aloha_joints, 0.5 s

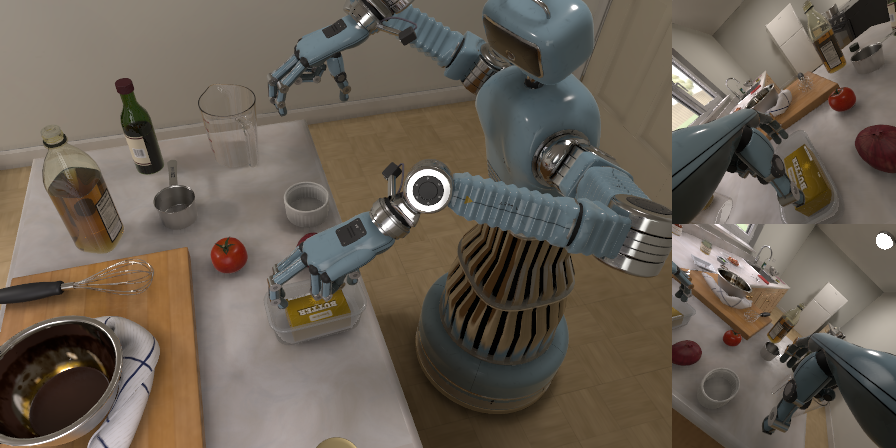R joints 124 54 -52 101 75 -103 67, 570 -18 214, -1 -1 -100, 100 7 -1, 104, tips 16 29 127, 26 149 128, 6 149 127, -9 63 71, -21 61 63. L joints -45 125 76 96 85 -57 43, 640 319 94, 0 0 -100, -100 -8 0, 100, tips 16 -32 127, 26 -148 128, 7 -149 128, -9 -63 60, -22 -63 53. Torso joints 207. Camera 737 826 778, -17 -67 -72, -97 24 0
[-0.778, 2.176, 1.324, 1.668, 1.478, -0.999, 0.749, 0.92, 0.016, -0.032, 0.127, 0.026, -0.148, 0.128, 0.007, -0.149, 0.128, -0.009, -0.063, 0.060, -0.022, -0.063, 0.053, 2.169, 0.942, -0.908, 1.769, 1.303, -1.801, 1.165, 0.96, 0.016, 0.029, 0.127, 0.026, 0.149, 0.128, 0.006, 0.149, 0.127, -0.009, 0.063, 0.071, -0.021, 0.061, 0.063, 0.207]

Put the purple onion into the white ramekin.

[-0.612, 2.152, 1.406, 1.561, 1.601, -1.234, 0.587, 0.95, 0.016, -0.029, 0.126, 0.026, -0.149, 0.128, 0.007, -0.149, 0.127, -0.010, -0.062, 0.070, -0.020, -0.060, 0.061, 2.139, 0.719, -1.010, 1.677, 1.190, -1.640, 1.194, 0.96, 0.016, 0.029, 0.127, 0.026, 0.149, 0.127, 0.007, 0.149, 0.127, -0.010, 0.063, 0.073, -0.020, 0.061, 0.063, 0.205]
